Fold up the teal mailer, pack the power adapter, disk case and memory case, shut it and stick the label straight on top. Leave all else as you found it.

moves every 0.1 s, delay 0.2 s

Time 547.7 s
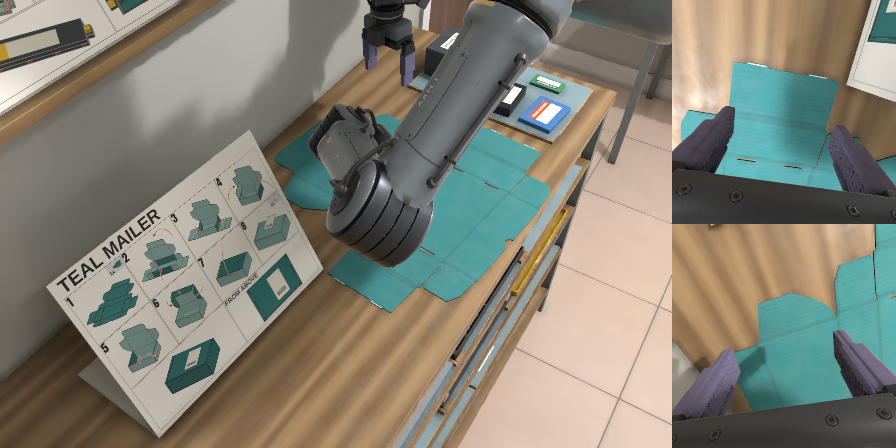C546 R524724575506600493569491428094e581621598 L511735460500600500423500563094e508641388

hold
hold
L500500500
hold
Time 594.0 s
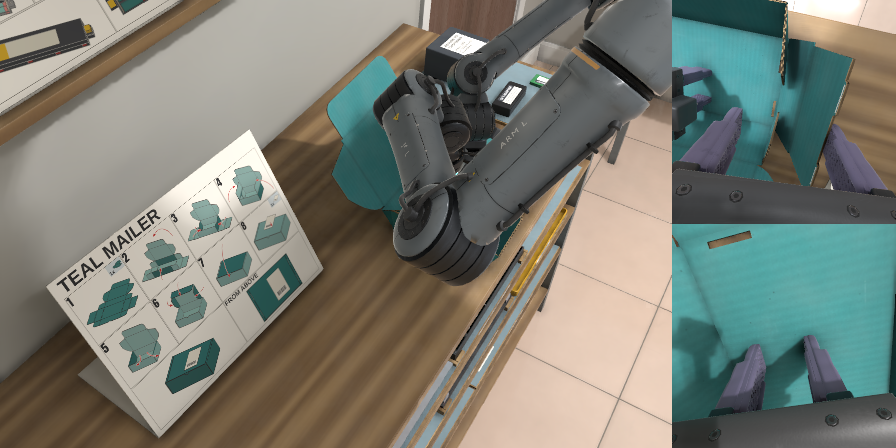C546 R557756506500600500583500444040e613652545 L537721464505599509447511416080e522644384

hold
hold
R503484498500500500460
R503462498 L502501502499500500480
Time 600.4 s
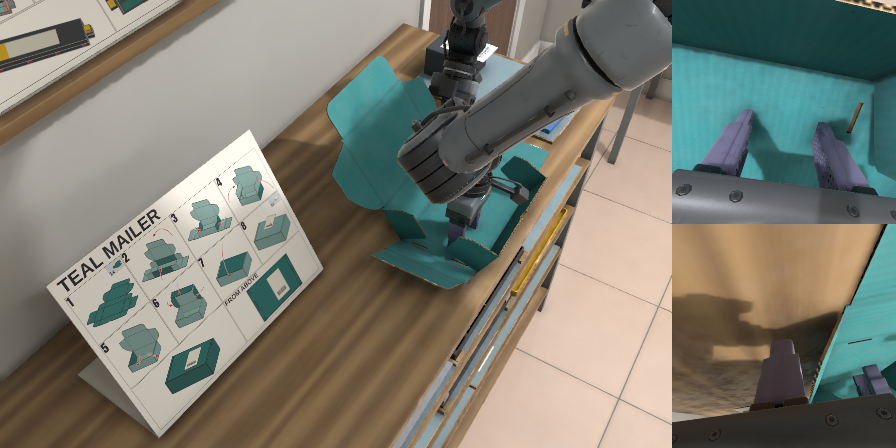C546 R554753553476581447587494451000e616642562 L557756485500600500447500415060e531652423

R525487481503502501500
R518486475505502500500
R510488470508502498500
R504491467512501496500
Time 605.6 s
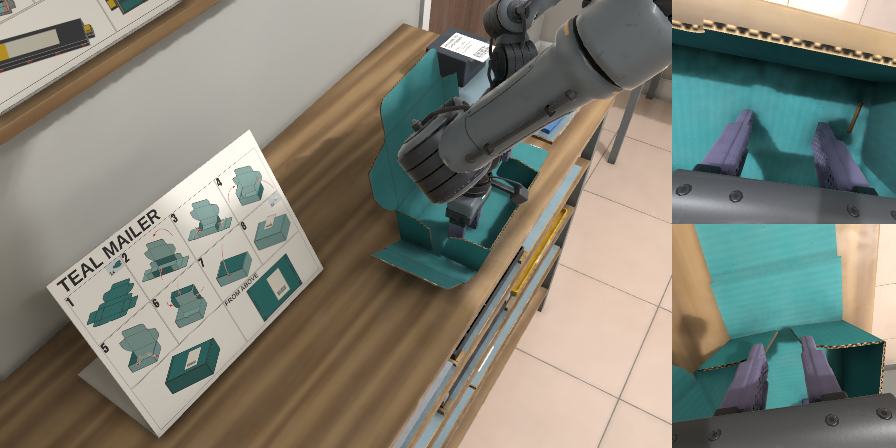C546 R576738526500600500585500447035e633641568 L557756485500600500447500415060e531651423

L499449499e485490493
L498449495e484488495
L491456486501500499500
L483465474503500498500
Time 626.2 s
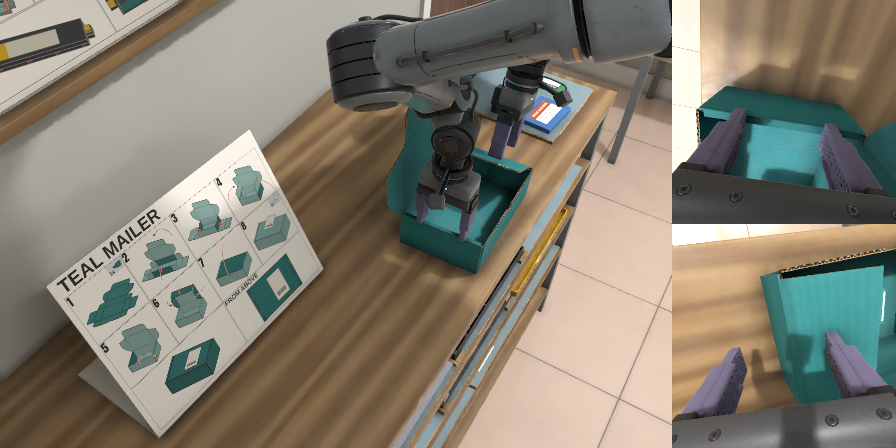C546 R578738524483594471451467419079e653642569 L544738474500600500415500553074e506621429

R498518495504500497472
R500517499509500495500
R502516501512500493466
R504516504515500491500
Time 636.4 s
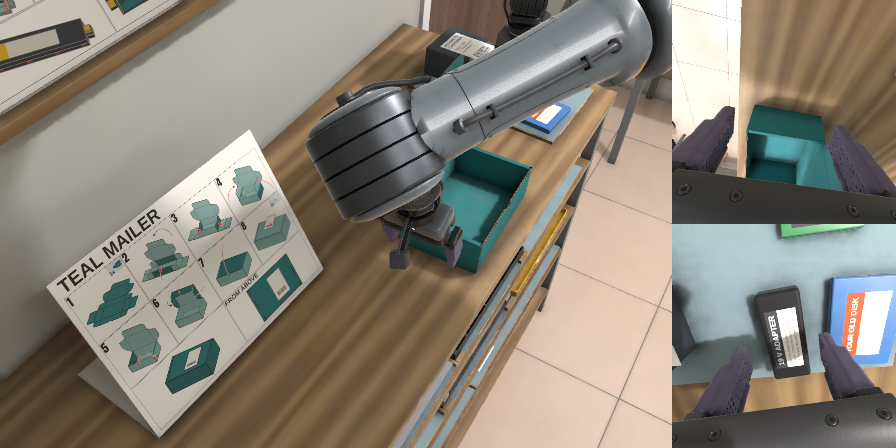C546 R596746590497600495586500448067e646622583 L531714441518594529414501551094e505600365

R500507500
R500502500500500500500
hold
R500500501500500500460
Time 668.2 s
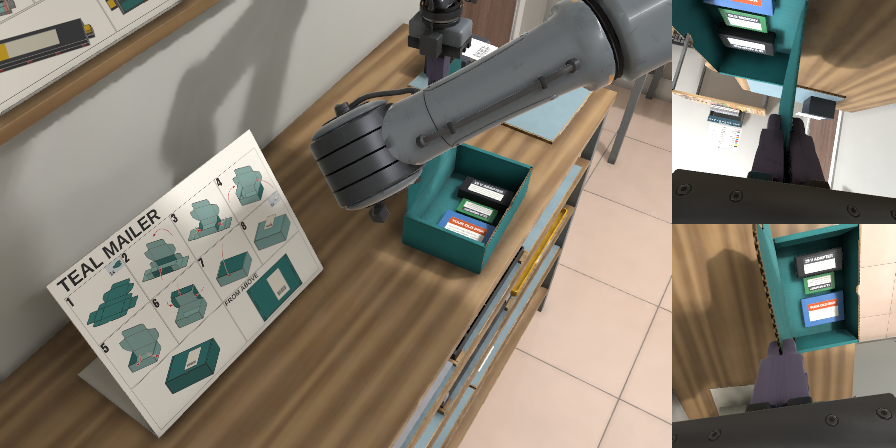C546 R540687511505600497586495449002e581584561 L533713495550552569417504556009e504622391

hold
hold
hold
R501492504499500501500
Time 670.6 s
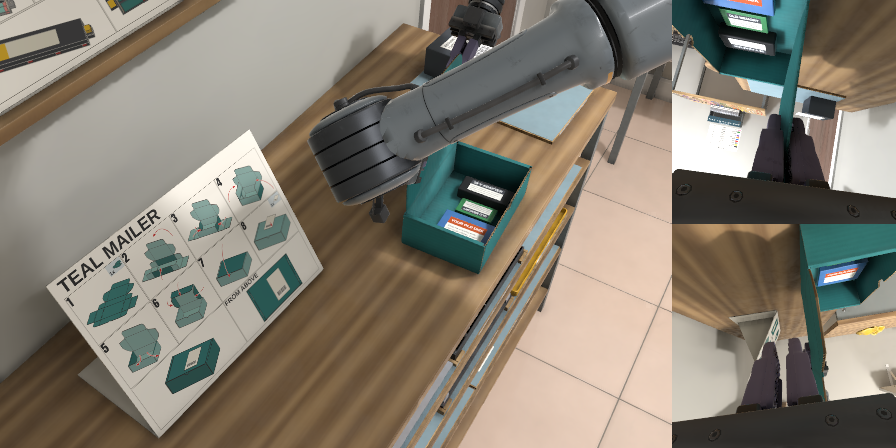C546 R553711550457553427586500449012e635615585 L533713494549552569417504556009e504622391

R526498483
R523498479
R520499473
R513499469
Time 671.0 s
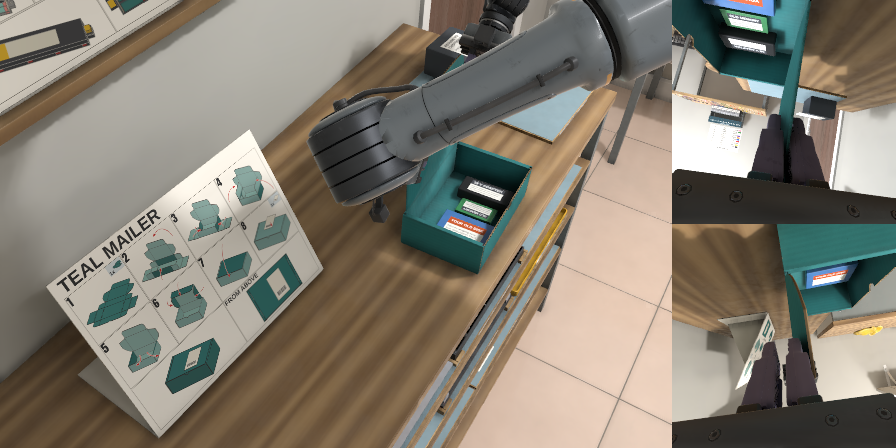C546 R562712542456553428585501448011e644613587 L534713494551552569418504557010e503622391

R505499468
R504502471 L498500501502496503500
R509506479 L502501498504497507500
R512507487 L507501497506497509500
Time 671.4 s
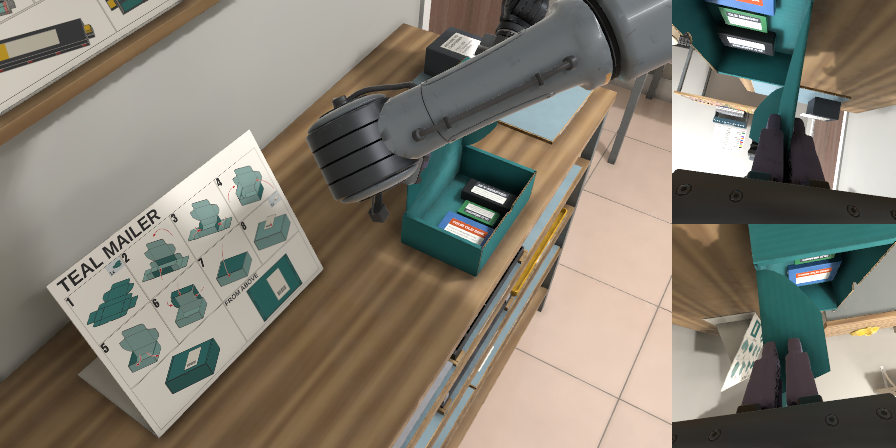C546 R566712530456553428585501448012e646614586 L534713494551553568418504558010e503621391

R507505492 L508501497506497510500
R504504496 L509502496507498511500
R506507495 L510503495508498514500
R510511492 L513505494509499515500
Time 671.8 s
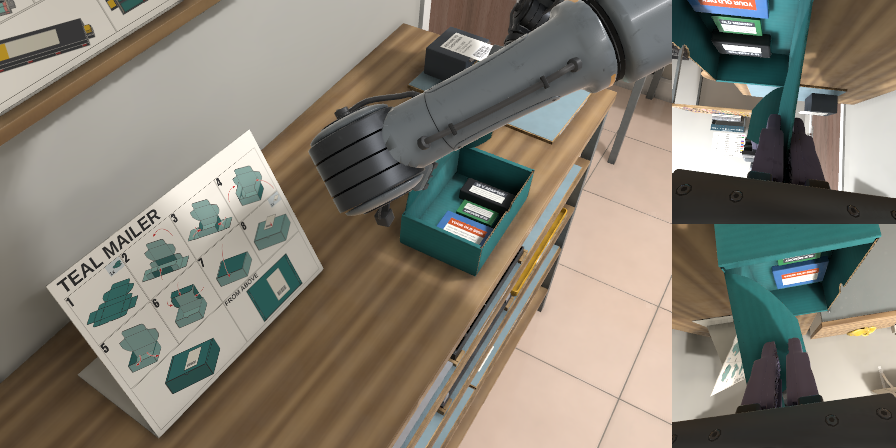C546 R569714525456553428586500448012e648616586 L537713492543553573418488557009e505622386

R511513492 L514506494509499516500
R510514493 L514508494510499516500
R509514494e497506497 L513509494510499516500
R507514495 L512510495510499515500
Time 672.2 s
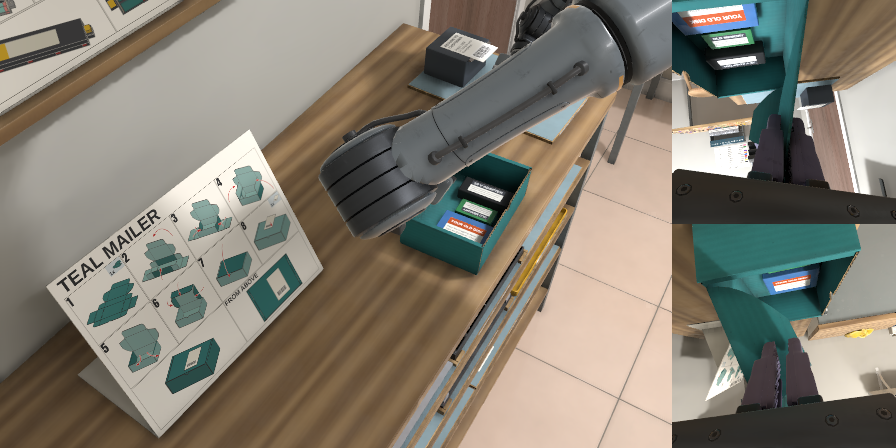C546 R574719522456553427586500449011e649618585 L542715489531551580424462553009e508626380

R506514496 L511510495509499515500
R505513496 L510510496508500513500
R503511497 L508509497507500511500e508514503
R509502504501500500500 L505507498505500508500
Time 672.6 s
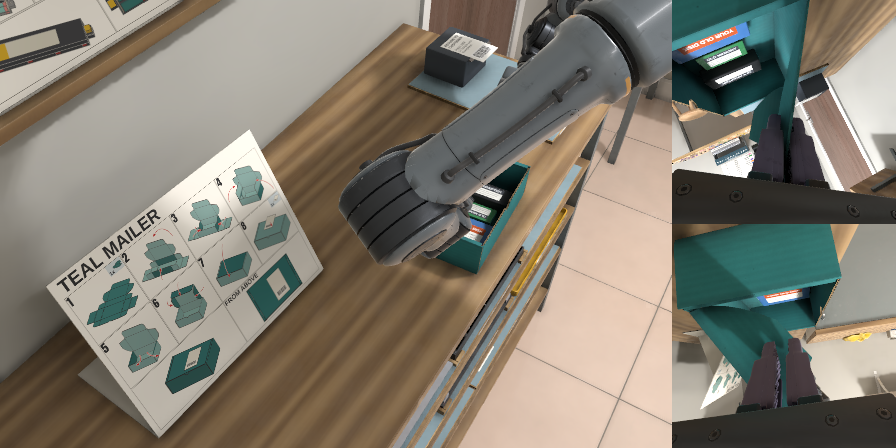C546 R578725520456553427586500449011e648621583 L547719486519545587435439545009e514632378

R522487515503500498500 L503504500
R525474518507500496540
R515470512512500493540
R506469506515500491540
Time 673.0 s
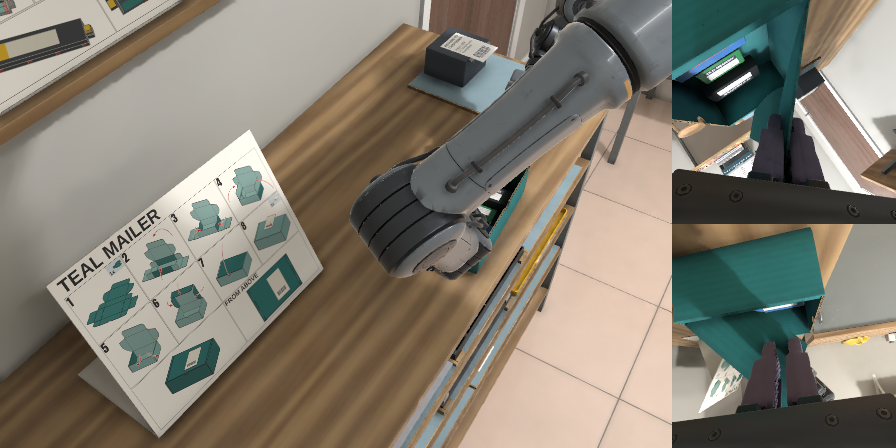C546 R584722524457556429586500448012e655614586 L549720485515541590441431542009e515635379

R502469504516500491540e509470507
R501470503515500491540e503476505
R500471502515499491540
R498474500516499490540
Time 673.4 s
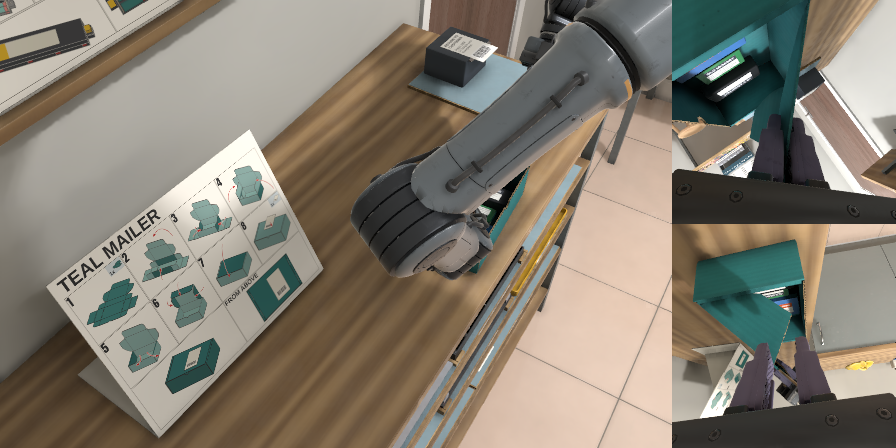C546 R587708526465575444585501448039e661602589 L549720485515541590441431542009e515635379

R493477497516500490540
R486481492516500490540
R479487486516500491528
R472492482516500491500
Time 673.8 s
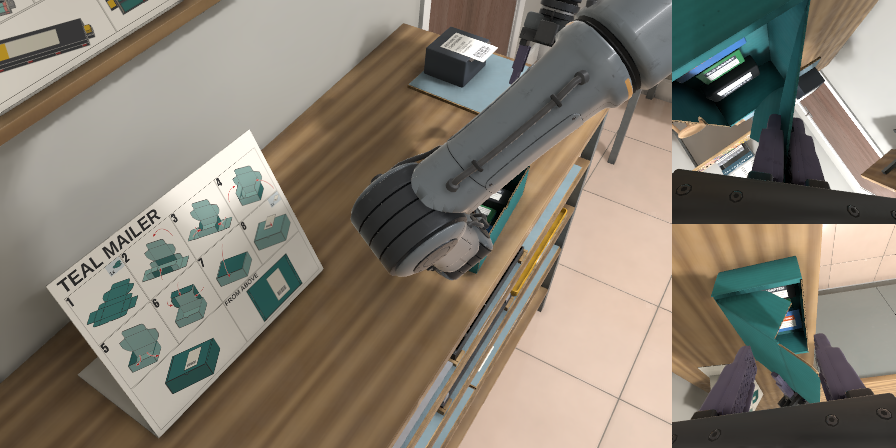C546 R586698526478590464586500448073e650598591 L549720485515541590441431542009e515635379

R469494479516500491500e401496479
R467496475516500491500
R466498472515500491500
R468503467511500493500
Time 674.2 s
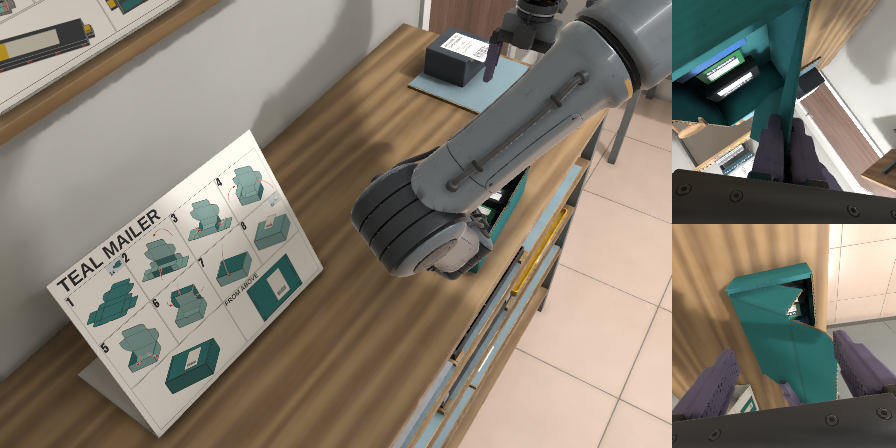C546 R574694518491599486586501449094e611597583 L549720485515541590441431542009e515635379

R472511462506500496500
R481512468503500498500
R491506485e483503481
R498501497
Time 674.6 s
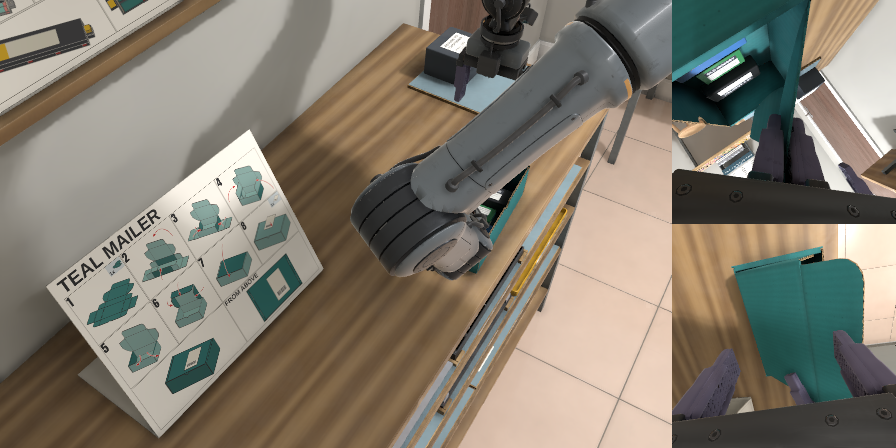C546 R560697503500600500586500449094e585600564 L549720485515541590441431542009e515635379

hold
hold
R500511498499499500500
R500522495
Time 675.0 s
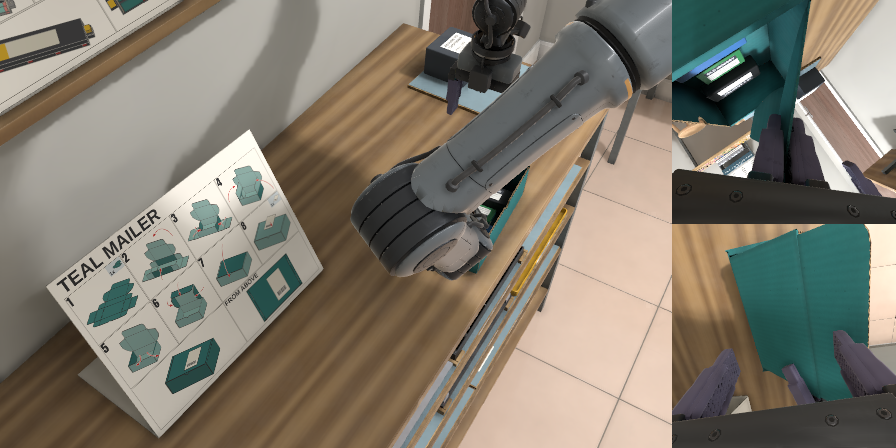C546 R559697501500600501586501449094e584600563 L549720485515541590441431542009e515635379

R506525494
R510522493500500501500
R510521495502500505500
R507520497505500509500
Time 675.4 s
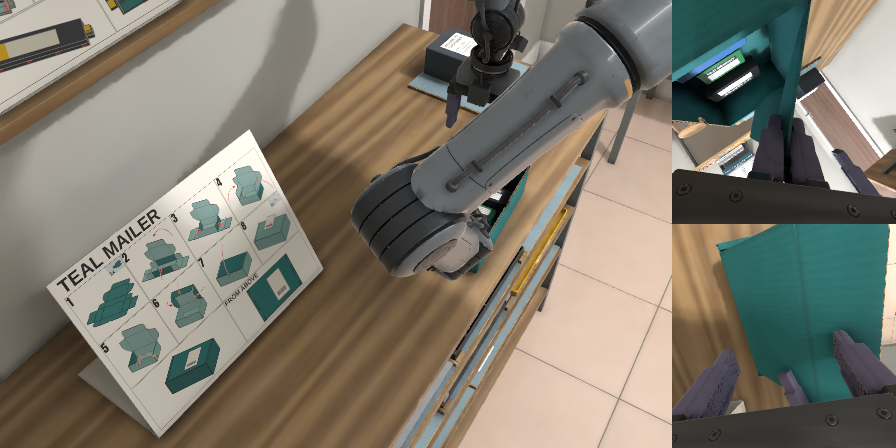C546 R560705499500600500586500449094e584606561 L549721485515541590442430542009e515635379

R502516500507500512500 L499498501
R498513502507500513500
R495513503508500514500e494509488 L500499500501499501500
R495514504508500514500 L502501499502499504500
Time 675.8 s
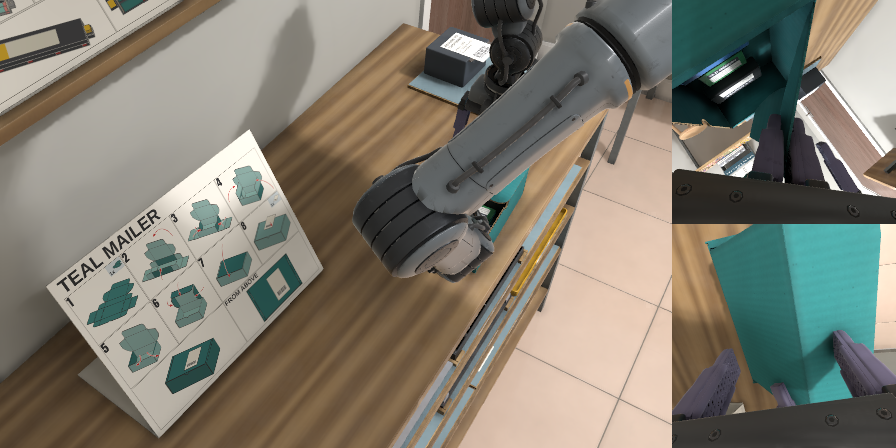C546 R562712498487599507585515450094e584611558 L549721485515541590442430542009e515635379

R495513503508500514500 L504504498504499506500
R495512503507500512500 L506506497505500508500
R497514502504500508500 L508508496506501510500
R499515501502500504500 L508510496507501511500
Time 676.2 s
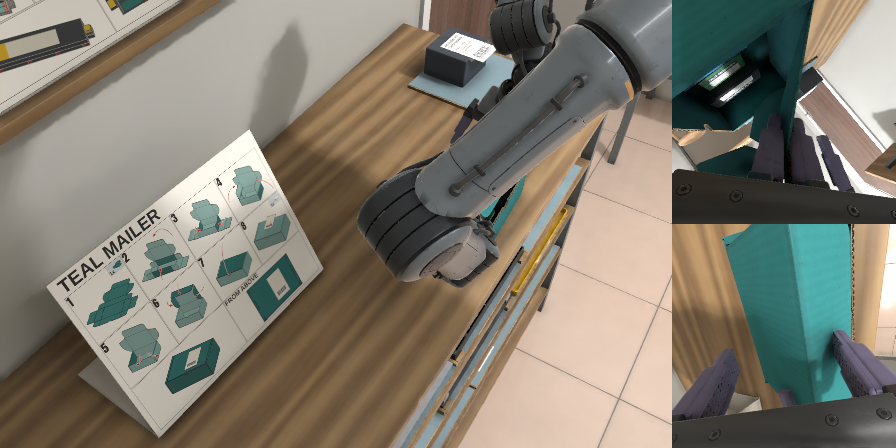C546 R561717499469594517581535453094e582616552 L550723485511538592448424538009e518639379

R502515500 L509511496507501511500
R503515499 L509511496506501511500
R504515498 L508511496506501511500
R505514498 L507510496505501509500
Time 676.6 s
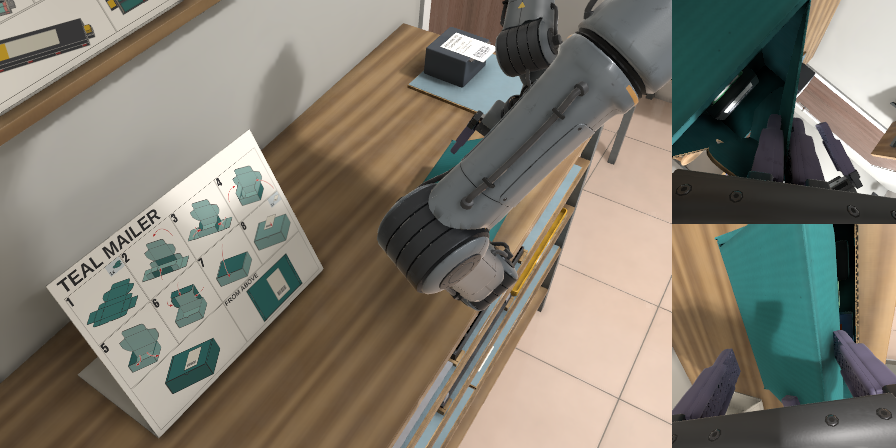C546 R562723498466592519579539454094e583621551 L552727484505530595462412529009e525646381

R502508499 L506506497503501505500
R500503501e503504500 L504503498
Re503503501
hold
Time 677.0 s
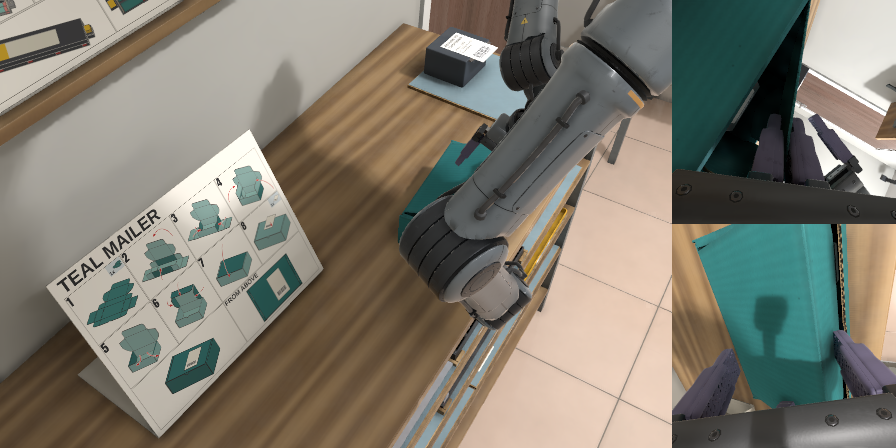C546 R564728497465592519580540454094e584623550 L553730483501524597472407523009e529650382

R499499501500500500500
R504494499497500494500
R510489497494500488500
R516492496492500485500
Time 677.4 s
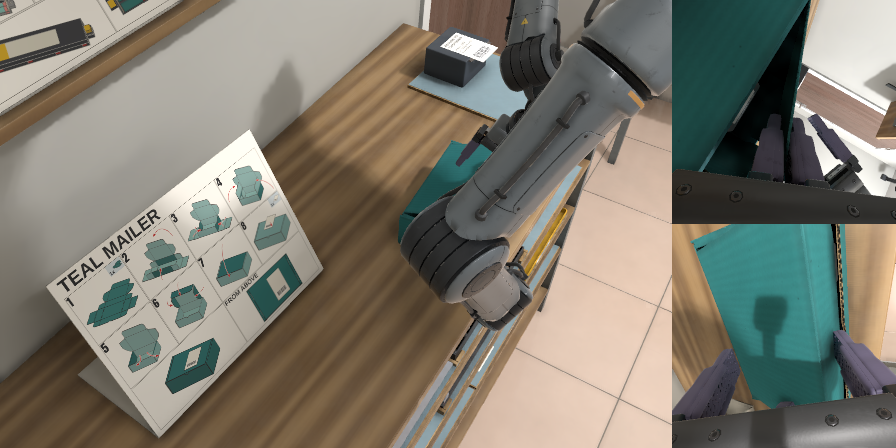C546 R565728497467593518580538454094e584623551 L553730483502524597472407523009e529650382

R519498495491500484500 L502501499500501500517
R519501495491500484500e506495511 L502502499
R517502495491500485500e505496508 L502503499
R511504496494500491500 L502504499
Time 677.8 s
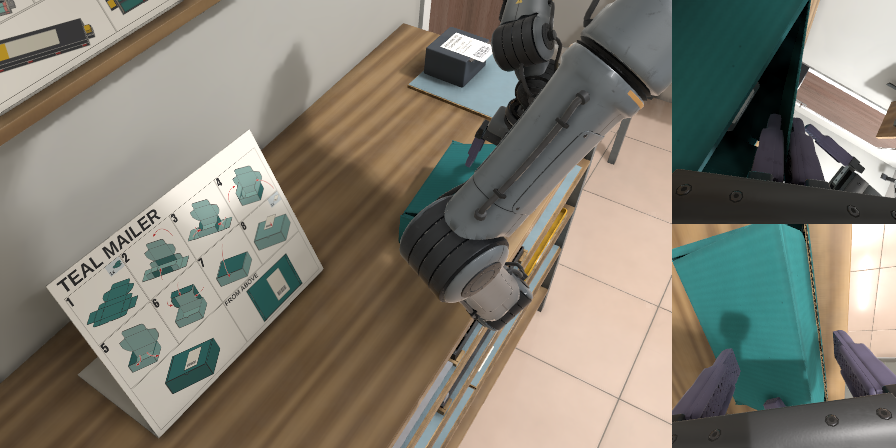C546 R571725495489599506586513450094e587620557 L553730483502524597472407524009e529650382

R504506499 L501502497
R501505500 L500497481500500500497
L500492463e495488478
L499490454e494484474
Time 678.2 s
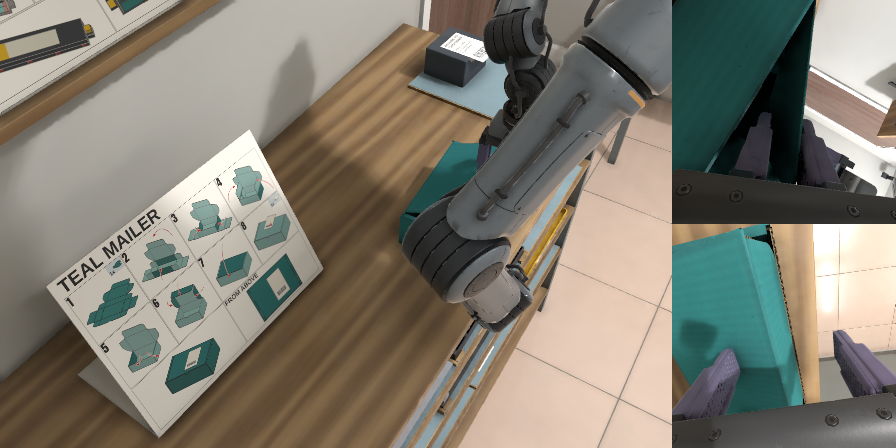C546 R575727494499600499587500450094e588620558 L554730481503524597472407524026e529649380

R500502499 L499489457
R502507498 L498489460497499498500
R504513497 L496489465494497495500
R504517497500500499500 L493490477490495493500e494474472
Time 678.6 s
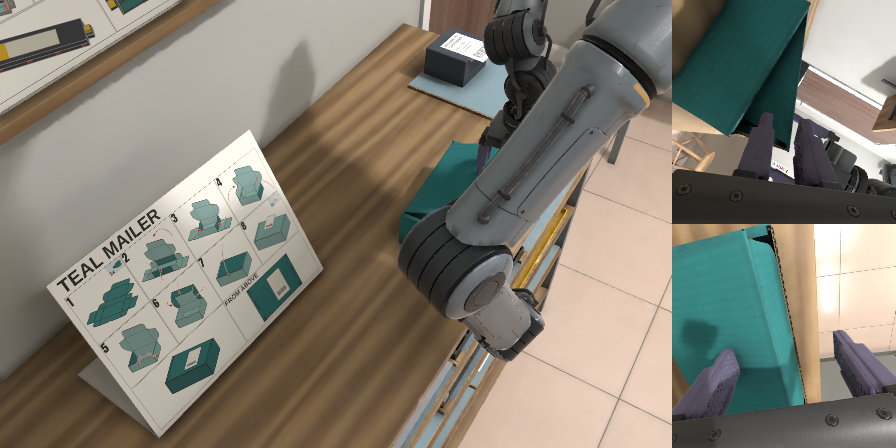C546 R575727494499600499587501450094e589621557 L554726462503525597472407525024e526641368

R503516498 L492492490487494491500
R502516499 L491493497487494490500
R501515499 L490493499486494490540
R501512499 L491494500486494490540
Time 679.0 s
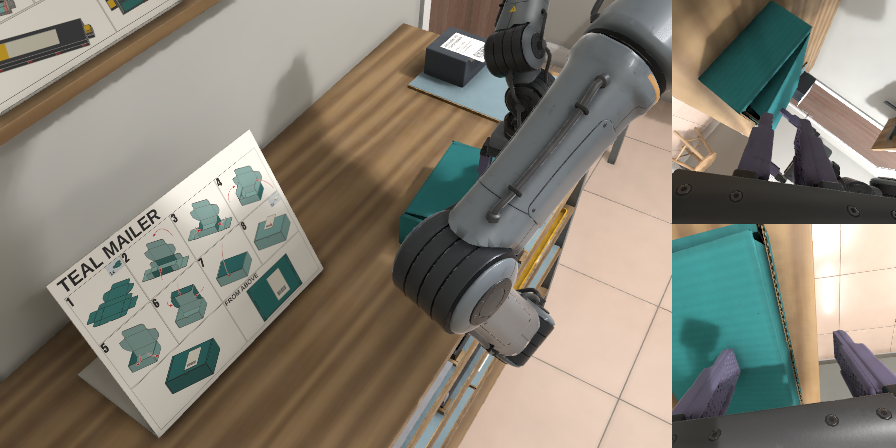C546 R577734493500600500586500450094e590626555 L550722454499540591459416536024e523630359

R501509500 L491494500486494490540
R501505500 L493494500486495490540
R501501500 L492494500486495490540
R501489500 L492494500486494490540
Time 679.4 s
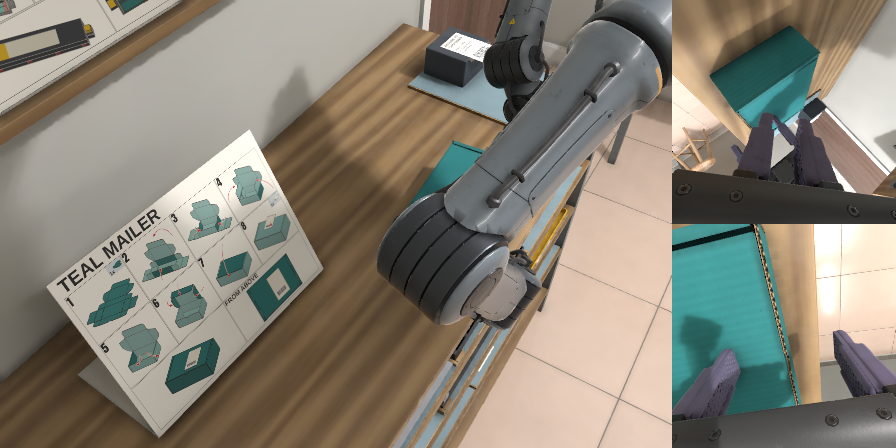C546 R577738493499600500586501450094e590627554 L546719454498559580443433548035e519621355

R501475500e495486507 L493493500485494490537
R499468500e493481508 L493493500485494490500
R499470500e495483507 L492493500486494490500
R500482500 L493493500486494490500
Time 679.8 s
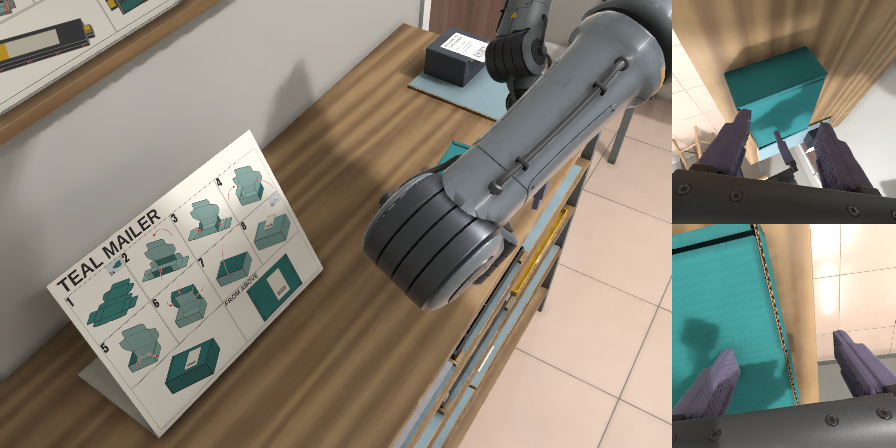C546 R577731492500600499587500450094e589623557 L543716454502576565430454555075e515614355

R500494500 L493493501486494490500
L493493500485494490500
R500500500 L493493499485494490500
L493492500486494490500e483493525
